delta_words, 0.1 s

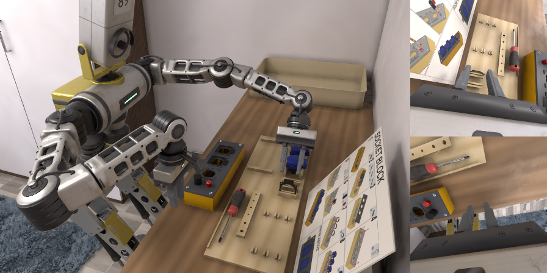R -93 576 663, 0 100 0, -40 0 -92, 24. L 228 604 809, -24 73 -64, -93 0 36, 36. Base. Camera 707, -2 51 86, 100 4 0

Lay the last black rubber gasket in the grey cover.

R right 0 L down 4 tipaway 0 B500500500
